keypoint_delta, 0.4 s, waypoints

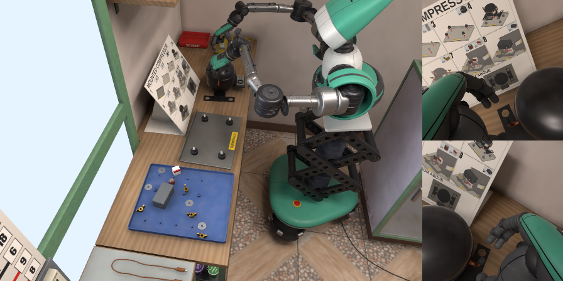R 58 889 1489, 6 96 -27, -99 8 7, 45, tips 15 17 124, 24 77 125, 6 76 125, -10 40 66, -21 39 60. L 41 881 1280, 8 96 25, 99 -6 -10, 45, tips 15 -17 125, 23 -77 126, 6 -77 125, -10 -41 66, -22 -39 59. Base. Camera 1848, 0 73 69, 100 0 0

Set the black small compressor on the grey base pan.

R496565495493500501507499501t500507500i499495500m500495499r499500500l500500500 L499566505490501501512500499t500493500i500506499m500505499r500500498l501500499 B500500500
